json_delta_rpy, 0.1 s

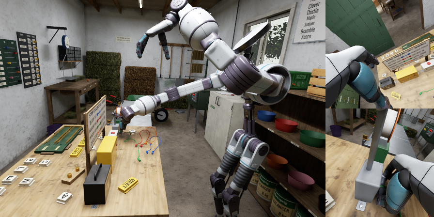R 855 -355 32, 25 -7 -97, -25 -97 1, 0, tips 21 45 132, 27 69 135, 9 56 79. L 696 139 656, 0 0 -100, -100 0 0, 119, tips 21 14 152, 30 -130 154, 6 -130 154. Base. Camera 867 1074 643, -23 -94 -26, -97 23 6

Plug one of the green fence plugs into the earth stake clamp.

{"right": {"position": {"x": -2.5, "y": -0.4, "z": -0.1}, "rotation": {"roll": -0.1, "pitch": 0.4, "yaw": 1.6}}}
